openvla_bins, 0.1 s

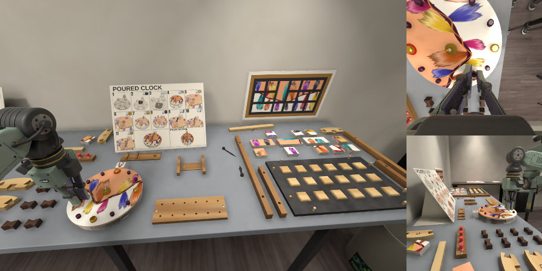R -361 180 481, 1 83 55, 5 55 -83, 9. Base. Camera 1363, 0 -83 -55

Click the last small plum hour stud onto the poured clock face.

122 132 129 128 128 128 1 128 128 128
